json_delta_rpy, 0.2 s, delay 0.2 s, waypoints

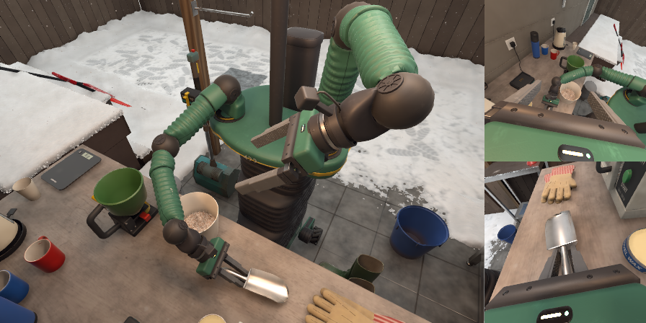R 517 160 903, -18 70 -70, 97 24 -1, 27. L 462 181 1383, 24 -75 -62, -94 -33 3, 110. Base. Camera 753 383 1750, -55 -43 -71, -56 83 -6

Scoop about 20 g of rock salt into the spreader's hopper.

{"right": {"position": {"x": 0.0, "y": 0.4, "z": -0.1}, "grip": 0.00}, "left": {"position": {"x": 0.2, "y": -0.2, "z": 0.0}, "rotation": {"roll": 0.1, "pitch": 0.0, "yaw": 0.0}}, "base": {"forward": 0.9, "left": 0.0, "turn_left": 0.0}}
